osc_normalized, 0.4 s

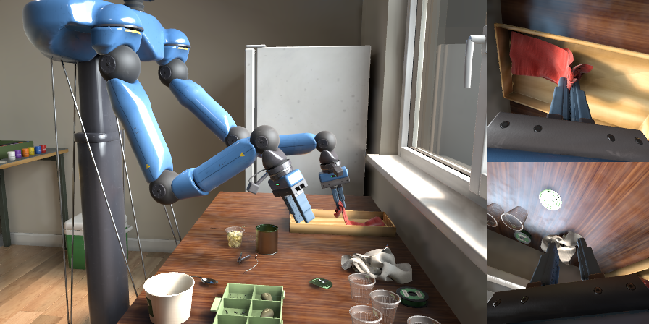R 599 -276 900, 46 0 -89, -57 76 -30, 31. L 715 82 837, 26 -1 -96, -96 -3 -26, 6. Base. Camera 619 -1282 1215, -17 97 -17, 98 17 0

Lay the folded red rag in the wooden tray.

[0.000, 0.000, 0.000, 0.000, 0.000, 0.000, 0.35, -0.146, -0.011, -0.137, 0.007, 0.174, -0.001, 0.90, 0.000, 0.000, 0.000]
